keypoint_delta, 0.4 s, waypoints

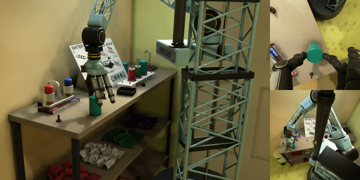R -175 456 1326, 1 100 -2, 58 -3 -82, 50, tips 0 -38 175, 30 110 169, 0 35 178, -30 105 172. Camera 1400, 1 30 95, 100 -3 0

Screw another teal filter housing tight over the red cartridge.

R505474518507500487492501512t500530490i500495503m500457482r500504497
